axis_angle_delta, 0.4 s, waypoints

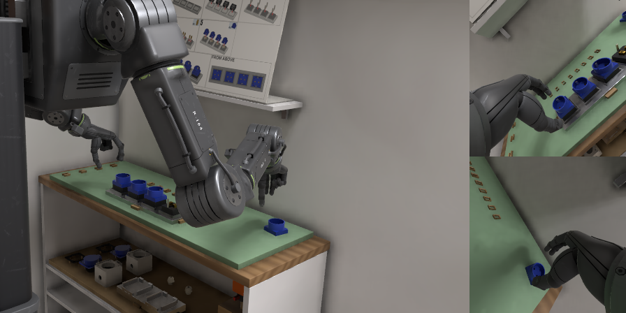R 499 -159 113, 10 4 -99, 90 43 11, 53, tips 13 6 105, 20 72 106, 5 72 105, -9 33 55, -18 33 50. L 357 282 122, 21 -7 -97, -97 13 -22, 49, tips 13 -8 104, 20 -70 105, 6 -70 105, -8 -34 56, -18 -33 50. Base. Camera -501 -945 550, 72 64 -26, 68 -73 6

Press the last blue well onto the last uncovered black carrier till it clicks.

right position: 3.4 -1.4 -4.1; rotation: -0.37 0.78 0.50 7.0; gripper: 4.1; thumb: 0.0 0.5 0.0; index: 0.0 -0.4 0.0; middle: 0.0 -0.4 0.0; ring: 0.0 0.0 0.0; little: 0.0 0.0 -0.1
left position: 0.0 0.0 0.0; gripper: 5.0; thumb: 0.0 0.0 0.0; index: 0.0 0.0 0.0; middle: 0.0 0.0 0.0; ring: 0.0 0.0 0.0; little: 0.0 0.0 -0.1
base: 0.0 0.0 0.0
